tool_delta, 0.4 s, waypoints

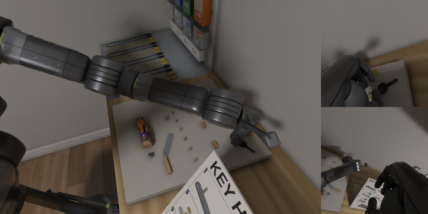R -175 -29 248, 0 100 0, 100 0 1, 11, tips 18 29 106, 17 65 108, 6 44 74, -10 40 66, -21 39 60. L 182 488 333, 0 100 0, -77 0 -64, 7, tips 17 -31 106, 18 -63 108, 7 -43 74, -10 -40 66, -21 -39 60. Base. Camera 533, -8 70 71, 99 12 0

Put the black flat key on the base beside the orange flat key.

R500500500500500500501t500499500i500500500m500500501r500501500l501500500 L499500526500500500507t499505500i499495500m500500500r500500500l500500500 B500500500
